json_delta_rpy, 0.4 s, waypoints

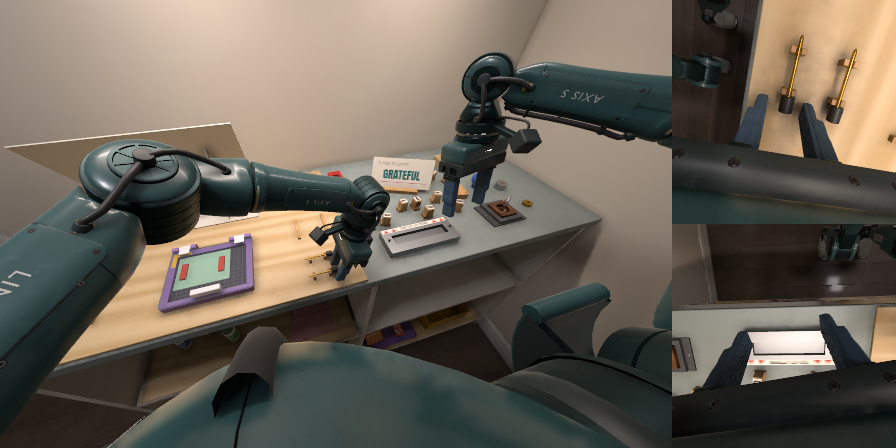R 363 -358 1055, -26 -5 -96, -19 98 0, 72. L 393 -111 887, -1 26 -97, 100 1 0, 34. Base. Camera 107 -23 1340, 67 -20 -71, -28 -96 0

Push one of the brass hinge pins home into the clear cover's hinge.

{"right": {"position": {"x": -0.4, "y": 0.1, "z": 0.3}, "grip": 0.31}, "left": {"position": {"x": 0.0, "y": 0.2, "z": -0.2}, "grip": 0.00}, "base": {"forward": -0.1, "left": 0.1, "turn_left": 0.0}}
